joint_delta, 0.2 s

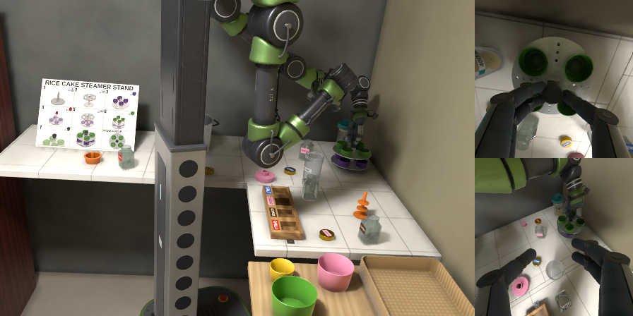R joints -6 -5 138 66 -108 69, 431 -20 1246, 54 55 -64, 72 -70 0, 54, tips 0 -36 145, 12 35 147, -12 35 146. L joints -4 48 34 39 -92 76, 700 111 1028, 0 0 -100, -27 -96 0, 22, tips 0 20 145, 12 -20 146, -12 -19 146. Torso joints 817. Base. Camera -482 -1343 1708, 36 84 -41, 93 -37 8

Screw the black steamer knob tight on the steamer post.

R500500500500500500501t500500500i500500500m500500500 L499506490498497493485t500487496i500509497m500508497 B500500500
